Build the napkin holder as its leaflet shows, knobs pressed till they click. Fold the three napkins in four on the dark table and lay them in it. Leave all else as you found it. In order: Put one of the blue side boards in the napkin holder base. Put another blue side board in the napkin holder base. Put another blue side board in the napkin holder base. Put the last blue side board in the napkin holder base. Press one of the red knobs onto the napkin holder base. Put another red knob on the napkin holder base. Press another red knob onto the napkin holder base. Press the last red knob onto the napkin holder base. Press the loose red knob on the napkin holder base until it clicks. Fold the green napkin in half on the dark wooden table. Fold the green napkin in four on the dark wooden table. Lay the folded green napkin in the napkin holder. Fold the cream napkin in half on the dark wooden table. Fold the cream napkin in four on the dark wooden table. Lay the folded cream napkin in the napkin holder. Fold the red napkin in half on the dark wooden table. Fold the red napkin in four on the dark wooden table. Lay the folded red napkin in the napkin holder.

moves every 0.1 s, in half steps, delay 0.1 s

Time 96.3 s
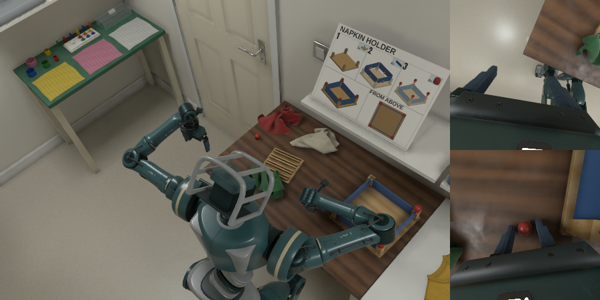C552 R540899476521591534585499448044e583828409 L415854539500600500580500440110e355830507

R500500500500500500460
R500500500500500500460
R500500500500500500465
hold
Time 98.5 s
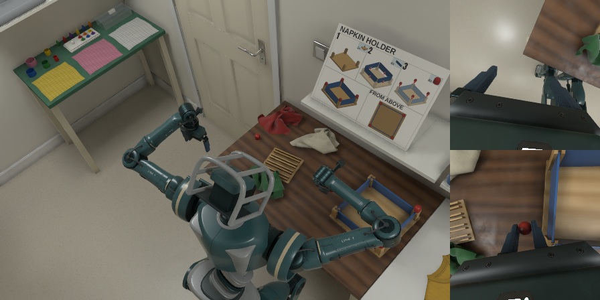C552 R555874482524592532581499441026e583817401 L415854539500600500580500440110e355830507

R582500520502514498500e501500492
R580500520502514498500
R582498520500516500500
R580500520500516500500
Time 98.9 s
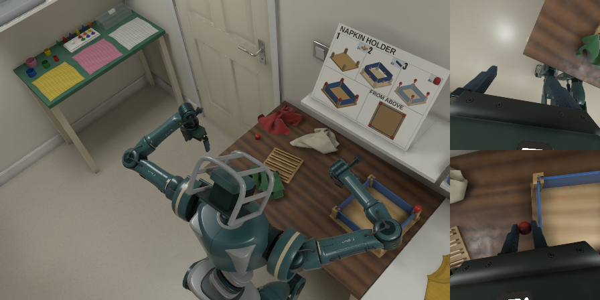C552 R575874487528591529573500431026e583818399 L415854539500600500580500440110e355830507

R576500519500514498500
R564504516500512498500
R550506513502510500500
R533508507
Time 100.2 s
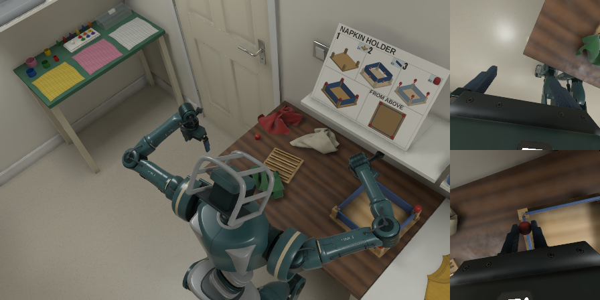C552 R594876492532591526564499423026e583821403 L415854539500600500580500440110e355830507

R518500514
R516502515
R515502513
R513502511
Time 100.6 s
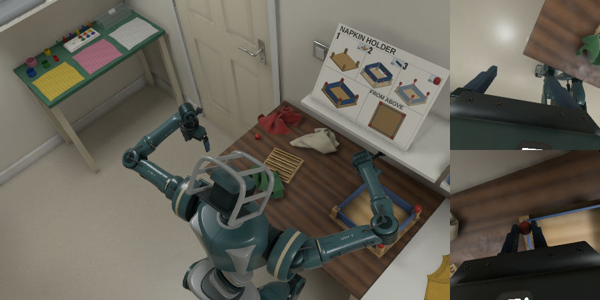C552 R598876495532591526564499423026e583821406 L415854539500600500580500440110e355830507

R507502507
R502504504
R500504502
R500506500
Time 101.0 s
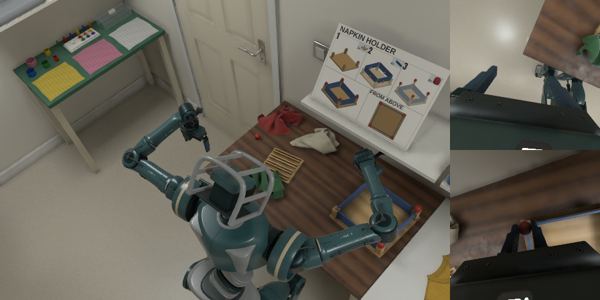C552 R599877497532591526564499423026e583822407 L415854539500600500580500440110e355830507

R500508500
R500510500
R500508500
R500506498
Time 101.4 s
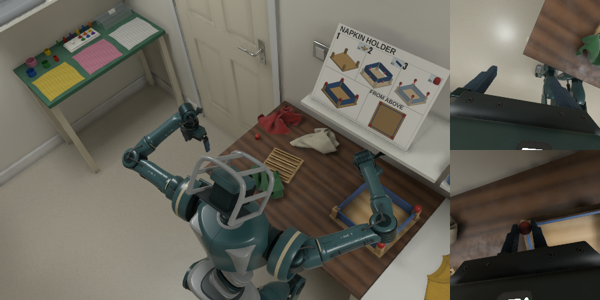C552 R599878497532591526564500423026e583822407 L415854539500600500580500440110e355830507

R500506498
hold
hold
hold
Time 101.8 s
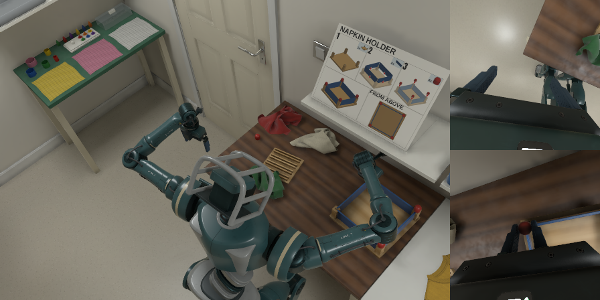C552 R599879497532591526564500423026e583823407 L415854539500600500580500440110e355830507

hold
R500504498
R500508498
R500508498
R500510498
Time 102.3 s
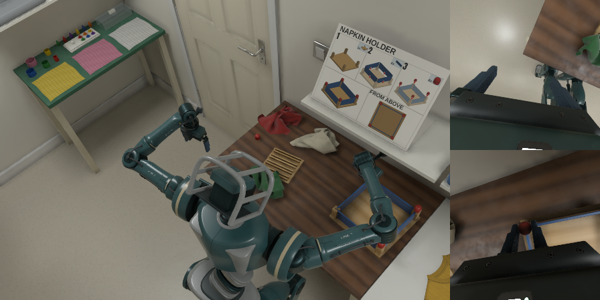C552 R599880497532591526564500423026e583823407 L415854539500600500580500440110e355830507

R500512498
R500516498e499496506
R500520498e499496506
R500522498e500506502
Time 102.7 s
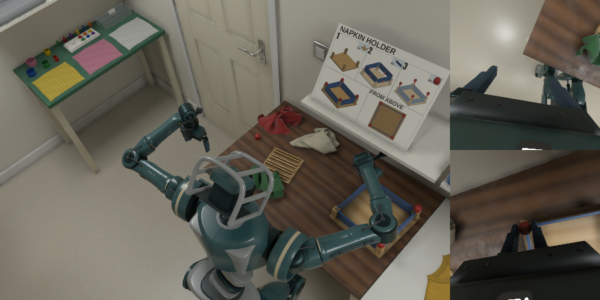C552 R599880497533591527564500423026e583823407 L415854538500600500580500440110e355830507

hold
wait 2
R500518498
R500514498
R500510498
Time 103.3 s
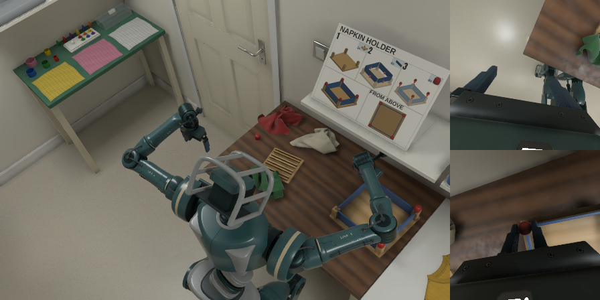C552 R599880497533591527563500423026e583823407 L415854538500600500580500440110e355830506

R500506498
R500502498
R500498498
R500494498
R500492498
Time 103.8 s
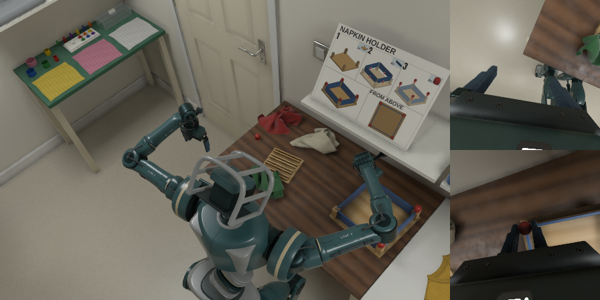C552 R599880497532591526564500423026e583822407 L415854539500600500580500440110e355830506

hold
R500490498
hold
hold
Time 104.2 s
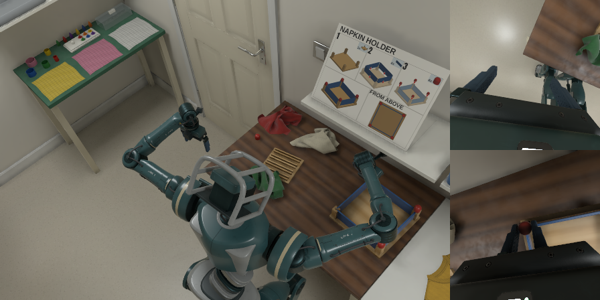C552 R599880497532591526564500423026e583822407 L415854539500600500580500440110e355830507

hold
R500496500
R500498500
R500498500
R500498498
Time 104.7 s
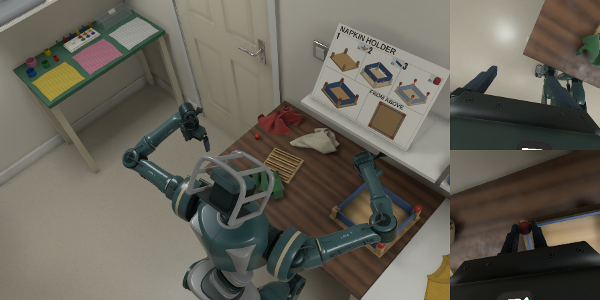C552 R599880497532591526564500423026e583822408 L415854539500600500580500440110e355830507

hold
hold
R500500498500500500518
hold
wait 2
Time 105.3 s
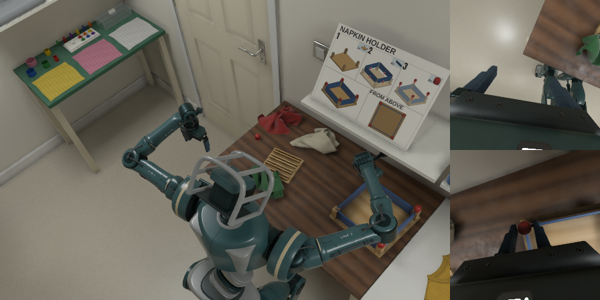C552 R599880497531591526564500423037e583823407 L415854539500600500580500440110e355830507

hold
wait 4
R500494500 L504502504500496500496
R500488500 L509504507498490500492
R500478498 L515508511496482500500
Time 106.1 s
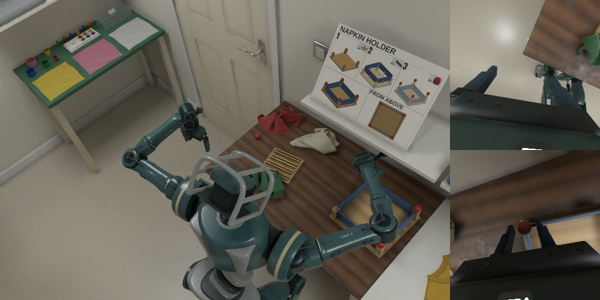C552 R599880497532591526564500423044e583822407 L416854539500600500581500441110e355830507

R498470496 L522510516496476500488
R497464488 L528512519494468499500
R496466478 L530514523494464499490
R494470464 L533514525494462499500
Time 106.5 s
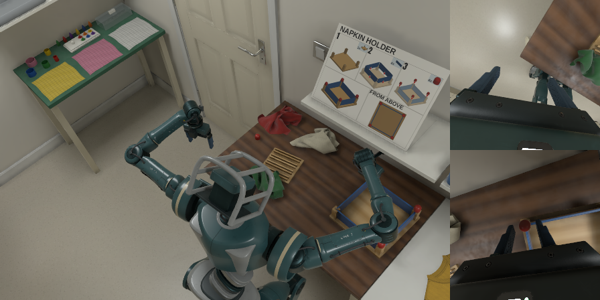C552 R599874496532591526564500423044e583820406 L420856542501600496590498457098e358827510

R491476453 L535514525494462501496
R490480441498496500500 L535514525494462501500
R487486435498490500500 L535514525494462499496
R485490433498484502500 L532514523494462499500
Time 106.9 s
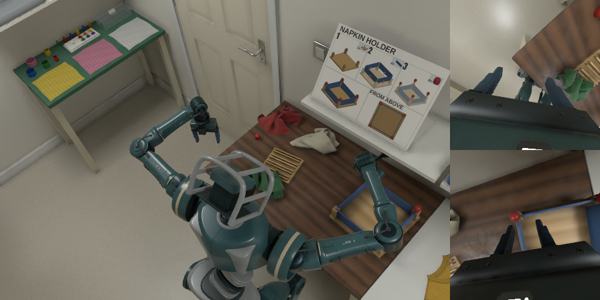C552 R597868486532591526565499424044e584819396 L428859547502600492599497484089e364825516

R485492433498476502500 L533514525494462499496
R483492433498470502500 L535514525494462499500
R484494435498466502500e490510421 L535516525494462499496
R482494438498466500500e487508427 L535514525494462499500e528488517
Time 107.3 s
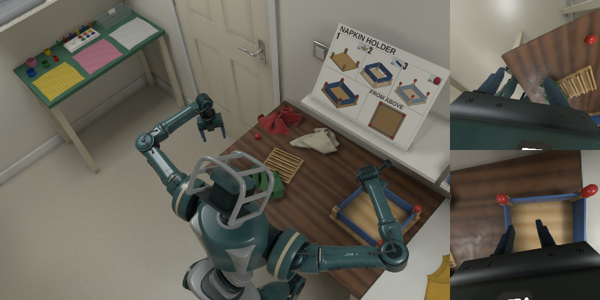C552 R595866473527592529574499433044e584821379 L434862552506599488599496509081e369823520

R482494438496466500500 L533514525494462501496
R482494436496464502500 L535514527494460501500
R483494433498464502500 L535516527494460499496
R483492433498464502500 L535514525494462499500
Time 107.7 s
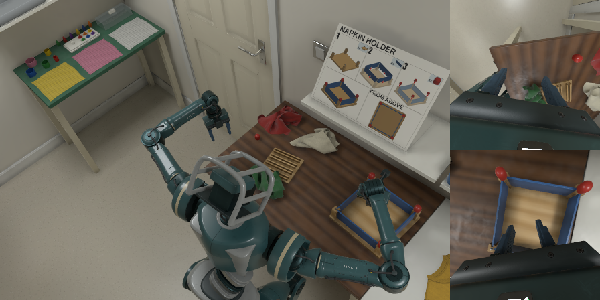C552 R591865459519592534589498454044e580824364 L441865557509598485593497537073e376821524

R482492436498464502500 L533514525494462499496
R482494436496464502500 L535516525494462497500
R482494436496464500500 L536516523496462496497
R481494434498466500500 L536516521497462494500
